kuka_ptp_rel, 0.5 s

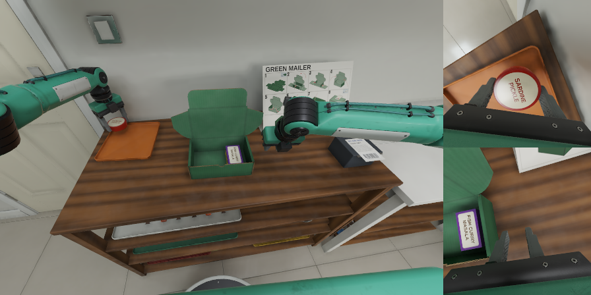R joints 97 54 -97 127 68 -79 77, 543 -217 108, 43 -1 -90, -2 -100 0, 31. L joints 97 30 -117 41 112 -80 61, 793 413 61, 0 0 -100, 81 -58 0, 77. Torso joints 534. Base. Head -5 45. Camera 137 -6 527, 70 -6 -71, -8 -100 0

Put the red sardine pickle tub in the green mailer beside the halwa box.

R: PTP_REL {A1 -0.03, A2 -0.04, A3 -0.02, A4 -0.06, A5 -0.01, A6 0.02, A7 -0.02}
L: PTP_REL {A1 8.63, A2 8.24, A3 -2.10, A4 32.98, A5 -4.44, A6 4.06, A7 4.52}
L: GRIP(75.1)
